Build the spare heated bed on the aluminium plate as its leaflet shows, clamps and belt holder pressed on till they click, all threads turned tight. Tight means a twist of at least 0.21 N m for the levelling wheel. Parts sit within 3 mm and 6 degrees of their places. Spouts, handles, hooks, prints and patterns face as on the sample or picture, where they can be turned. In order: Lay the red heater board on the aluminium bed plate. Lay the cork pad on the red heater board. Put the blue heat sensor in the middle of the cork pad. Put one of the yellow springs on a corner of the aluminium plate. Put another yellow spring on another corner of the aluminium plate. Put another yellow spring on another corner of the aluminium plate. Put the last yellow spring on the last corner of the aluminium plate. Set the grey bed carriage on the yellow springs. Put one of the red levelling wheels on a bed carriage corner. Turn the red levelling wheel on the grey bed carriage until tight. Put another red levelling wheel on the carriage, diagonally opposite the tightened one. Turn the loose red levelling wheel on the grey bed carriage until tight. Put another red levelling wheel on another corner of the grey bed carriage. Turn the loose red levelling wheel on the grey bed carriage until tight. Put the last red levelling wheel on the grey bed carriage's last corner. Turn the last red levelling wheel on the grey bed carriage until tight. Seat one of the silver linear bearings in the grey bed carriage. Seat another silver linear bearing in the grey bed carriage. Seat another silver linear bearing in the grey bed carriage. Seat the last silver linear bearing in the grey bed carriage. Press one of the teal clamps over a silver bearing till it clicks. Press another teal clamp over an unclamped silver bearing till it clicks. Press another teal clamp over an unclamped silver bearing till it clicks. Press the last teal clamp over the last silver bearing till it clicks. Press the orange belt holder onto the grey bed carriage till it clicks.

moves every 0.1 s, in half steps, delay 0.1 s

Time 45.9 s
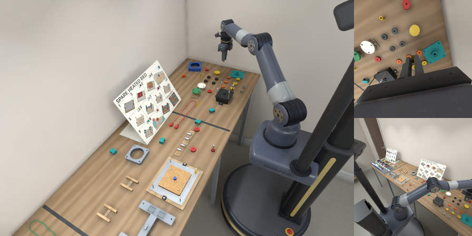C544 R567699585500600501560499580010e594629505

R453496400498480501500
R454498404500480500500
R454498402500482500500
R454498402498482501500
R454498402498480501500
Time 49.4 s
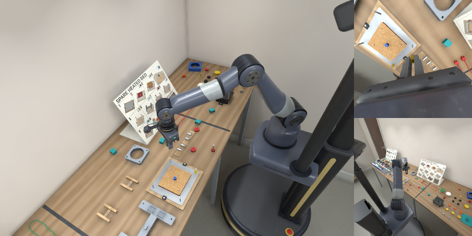C544 R479704406500600500445500584010e557615421

R503560501
R503540501
R503520501
hold
hold
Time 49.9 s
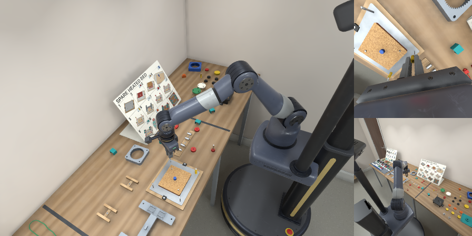C544 R479717405500600500445500584010e552619420

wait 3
R501498504
hold
R503498503
hold
hold
R503502503
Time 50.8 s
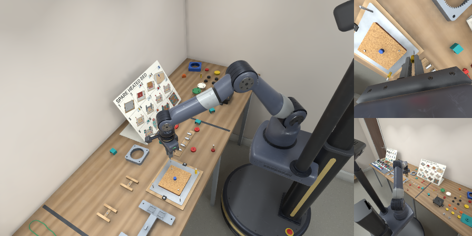C544 R479717405500600500445500584010e553619420

R502506506501500497500
R502508506
R503508503
R503512501
R503518501
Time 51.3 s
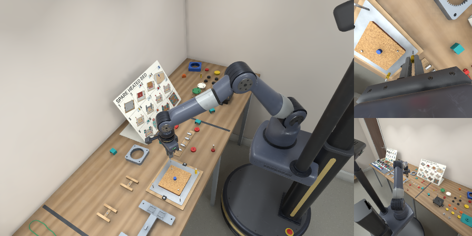C544 R479719406501600501445500584010e552620420

R503524501
R503528501
R503530501
R503526501
R503518501
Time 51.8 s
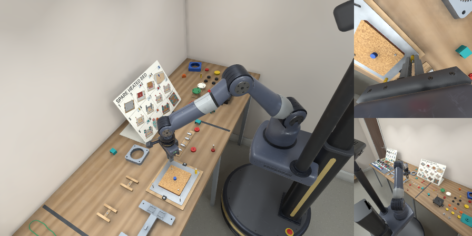C544 R479727406501600501445500584010e549623420

R503510501
hold
hold
R502500499500500500511
hold
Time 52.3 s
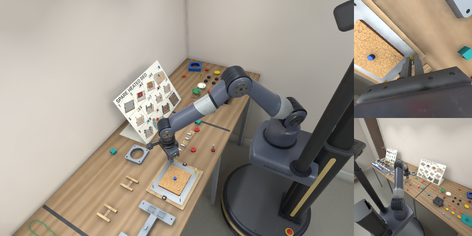C544 R479729406501600501445500584010e548624420

hold
R501498502
R501494502
R503480501
R503464501
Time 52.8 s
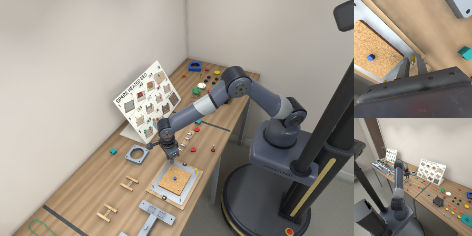C544 R479729406501600501445500584021e548624420

R506450511
R508446525499504503505
R517456556499510503500
R525472586499514503500
R528486602497516503500
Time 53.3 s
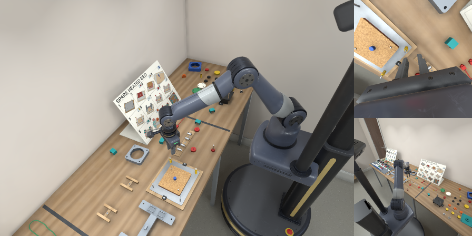C544 R481717415500600500449500586026e554617424

R529494604497516503500
R530496606499518504500
R530496608499518504500
R530498606499516504500
R530500608499516504500
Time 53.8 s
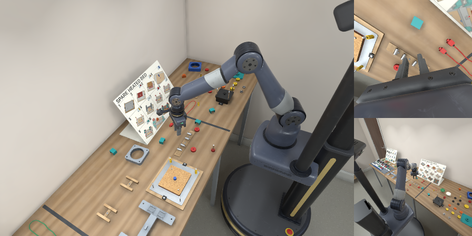C544 R489716443496600498464500593026e561610437

R530498608499516504500
R530498608499518504500
R530498606499518504500
R530498606499516504500
R530498608501516504500
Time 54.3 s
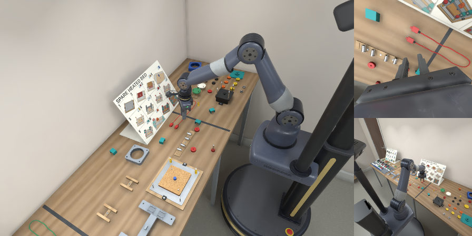C544 R497716472491600497479501598026e566608450

R530498606501518504500
R528498607501518504500
R530498606499516504500
R532498605499516504500
R530498608501518504500
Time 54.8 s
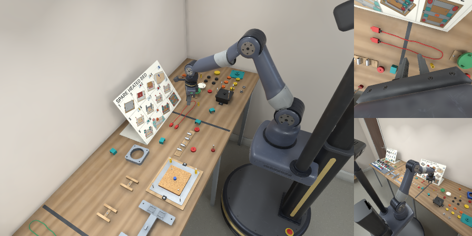C544 R505716501487599499495501600026e571609463

R530498606501518504500
R530500606501516504500
R530498606501516504500
R530498606502518506500
R530498606502518506500
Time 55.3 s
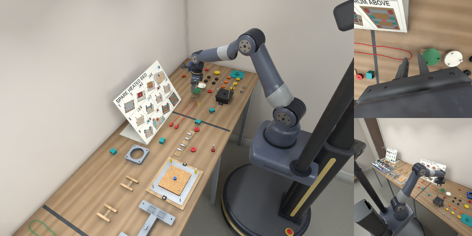C544 R512715531483599501512501599026e574614477

R530498606501518504500
R530498606501516504500
R530498608504516505500
R532498605504518505500
R532498605501518504500
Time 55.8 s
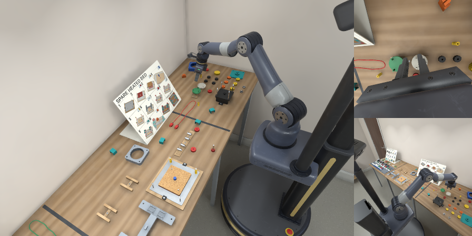C544 R520715560479598506528500596026e577624492

R529500604501516504500
R529506604504516505500
R527512597504516505500
R523520581503514503500
R516526554503510501500
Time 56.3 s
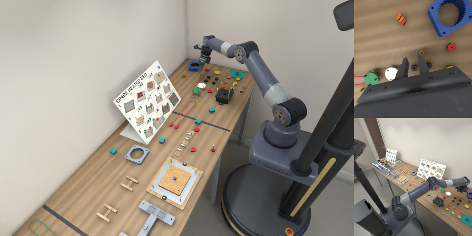C544 R528718588477597510542500591026e580642507

R507528527
R501516510501502502500
hold
hold
hold
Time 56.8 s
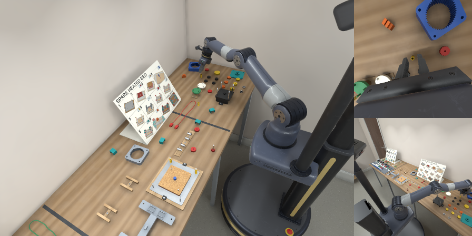C544 R529723594477597511545500589026e580653512

R501498497
R501500497
R501508496
R500520494
R500530494
R500534494
R501528496
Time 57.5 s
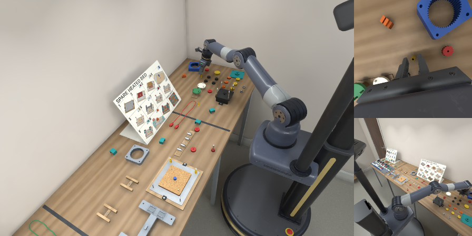C544 R529727593477597511545500589026e580653512

R499516498
R501506497
hold
hold
R502498499500500500474
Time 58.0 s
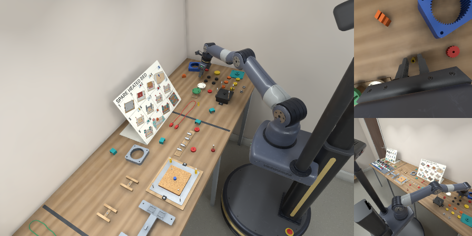C544 R529732593477597511545500589026e579654512

hold
hold
hold
hold
hold
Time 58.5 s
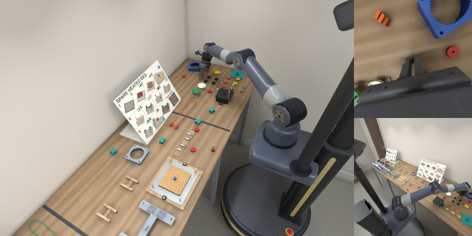C544 R529732593477597511545500589011e579655512

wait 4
R501498496
hold
hold
hold
R499482498
R501460496
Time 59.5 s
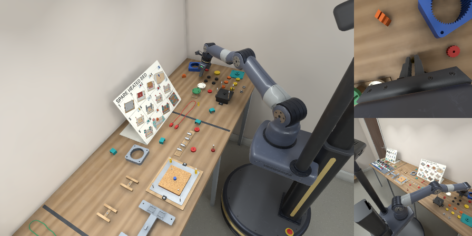C544 R529732592477597511545500589010e579654512

R498434488502498499500
R494418475500496500500
R484426446500490500500
R476448417500486500500
R470472400500484500500
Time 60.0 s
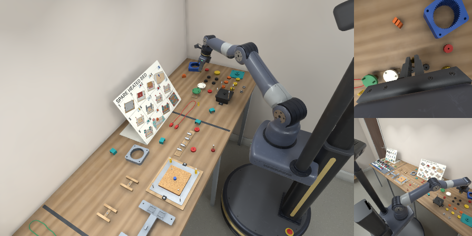C544 R527716587476597511542500591010e580641507

R468486395500482500500
R468496393500482500500
R468498395498482501500
R468498393498482501500
R468498393500482500500
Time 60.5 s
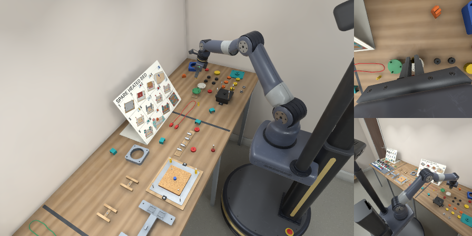C544 R518712559475596507526500596010e578622491

R470498392499482498500
R470498394499482498500
R468498395498482501500
R468498393498482501500
R468498393500482500500
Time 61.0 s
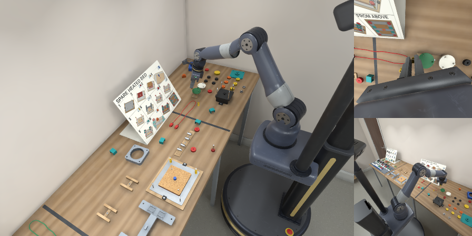C544 R509712530474597503510500600010e576612477

R468500395500482500500
R468500395498482501500
R468498395498482501500
R470498394500482500500
R470498392500482500500
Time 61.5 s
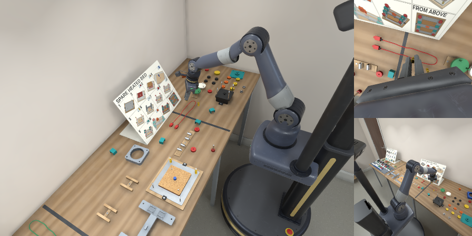C544 R500712501474597498493500600010e573607464

R470498394498482501500
R468498395498482501500
R469498396498482501500
R468500395498482501500
R471498396501482502500
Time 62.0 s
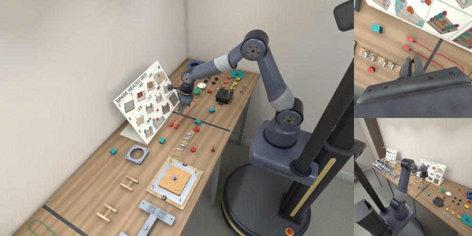C544 R491712472475597494476500597010e570606452

R470498394501482502500
R470498394498482501500
R468498395498482501500
R469498396500482500500
R470498394500482500500
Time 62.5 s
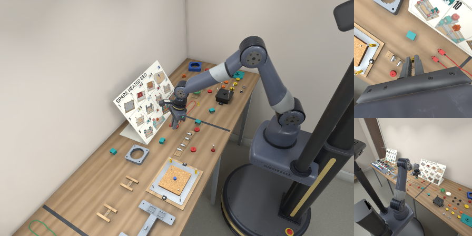C544 R482712443476597490460500592010e565607440

R470498394498482501500
R470500394498482501500
R471498396498482501500
R470498394500482500500
R471498396500482500500
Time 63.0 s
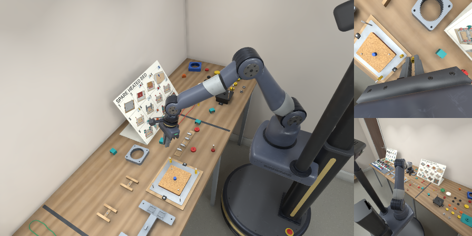C544 R473712414479597486445500583010e558612429

R471498396498482501500
R472498398498482501500
R472500398498482501500
R471506402499484503500
R475512414499486503500
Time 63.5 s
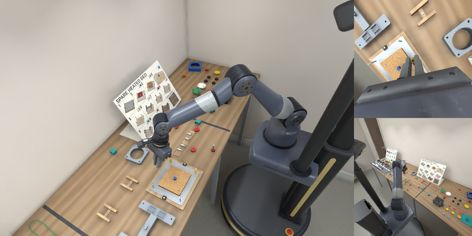C544 R464712385482597483431500573010e551623416

R484516440500490500500
R492518465500494500500
R497512486
hold
hold
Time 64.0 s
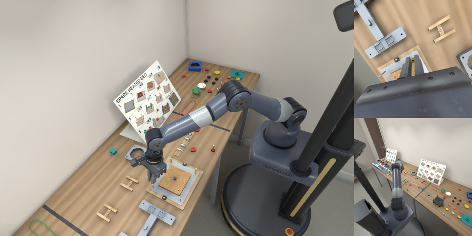C544 R460717371483597481426500567010e546632408

hold
hold
hold
R503498503
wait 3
R499500503
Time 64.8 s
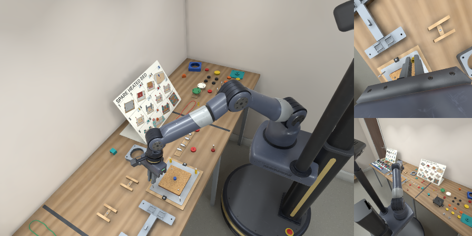C544 R460717371483597481426500567010e546632409

R497502503
R499504503
R503506501
R503512501
R502518499
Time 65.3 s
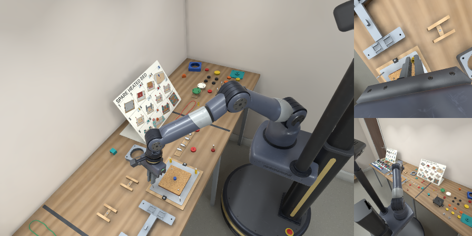C544 R459718371483597481426500567010e545633409

R503526501
R503530501
R503530501
R503524501
R503518501
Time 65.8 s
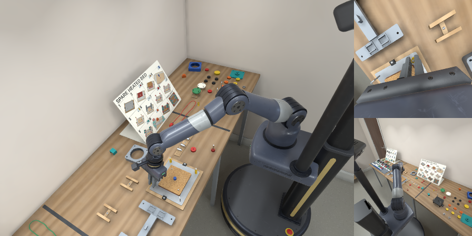C544 R459725371483597481426500567010e544636408

R502510499
R502504499
hold
hold
R503500501499500498511
hold
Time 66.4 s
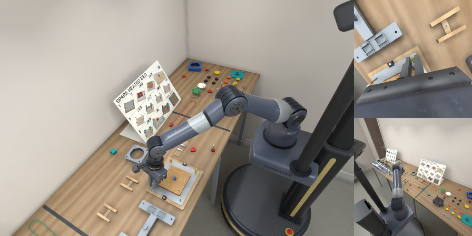C544 R459728371483597481426500567010e543637408

hold
hold
R501486502
R503470501
R503446501
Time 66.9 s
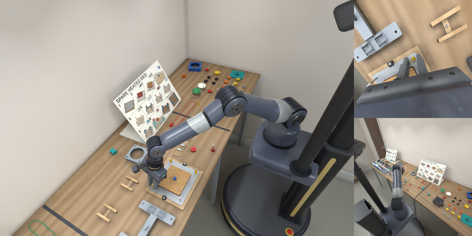C544 R459728371484597481426501567021e543637408

R503420501
R503416501
R503434501
R502464499
R502484499
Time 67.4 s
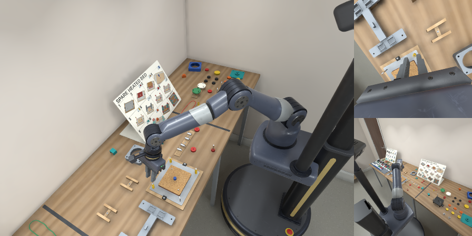C544 R459710371483597481426501567021e546631409

hold
hold
hold
B500504500
B500516500
B500532500
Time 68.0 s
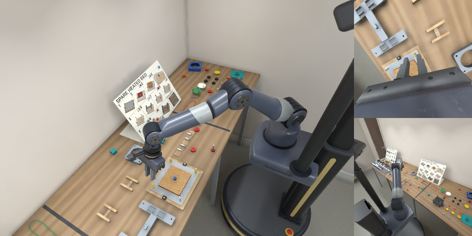C544 R459708371484597481426501567021e546630409

B499545500
B499550500
B499547500
B500538500
B500524500
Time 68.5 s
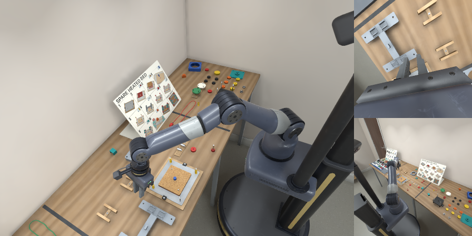C544 R448709351484597481426501567021e536630389

hold
hold
hold
hold
hold
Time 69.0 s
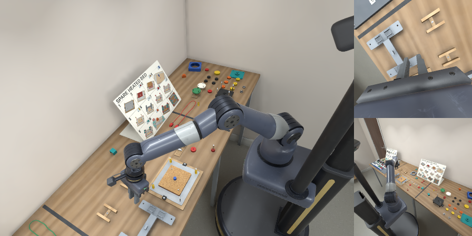C544 R446708346483597481426501567021e533630384

hold
hold
R510498516500500500504
R519500536
R529500566502500499500
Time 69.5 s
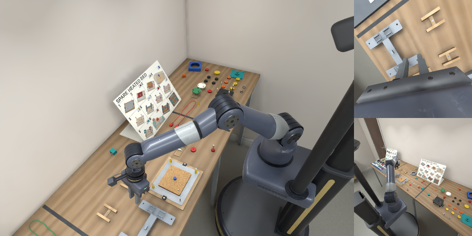C544 R447709348484597481426501567025e533629384

R538502588503500497500
R544502599503500497500
R546504603503500497500
R547504602505500496500
R547502602505500496500
